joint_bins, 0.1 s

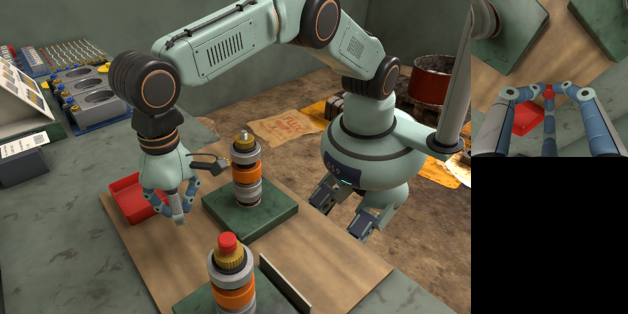R joints -7 38 48 -2 82 -4, 616 76 956, 0 0 -100, 98 20 0, 16, tips 0 -15 145, 12 7 146, -16 9 146. Torso joints 156. Base. Camera 734 474 1365, -43 -68 -60, -81 58 -7

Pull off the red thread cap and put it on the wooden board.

128 132 129 128 124 141 2 128 128 128 128 128 128 128 128 128 128 128 128 128
